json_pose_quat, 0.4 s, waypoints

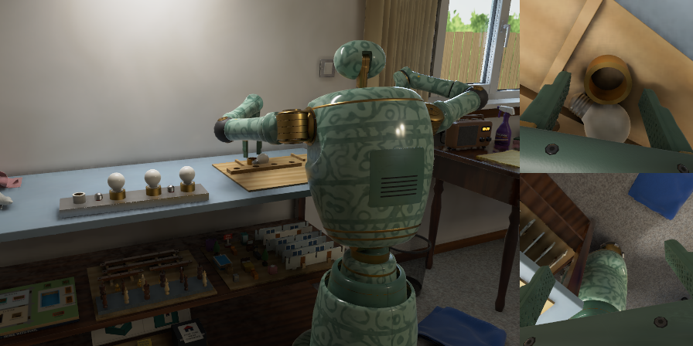R 459 -369 171, 0 1 -100, -33 -94 -1, 110. L 620 235 55, 0 0 -100, 50 -87 0, 69. Base. Camera -1203 734 522, 92 -27 -28, -28 -96 1
{"right": {"position": [0.459, -0.369, 0.171], "rotation": [0.004, -0.986, 0.169, 0.002], "gripper": 0.110}, "left": {"position": [0.620, 0.235, 0.055], "rotation": [0.000, 0.966, 0.257, 0.001], "gripper": 0.069}, "base": [0.000, 0.000, 0.000]}

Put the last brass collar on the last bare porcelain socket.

{"left": {"position": [0.621, 0.233, 0.034], "rotation": [0.006, 0.966, 0.257, 0.000]}}
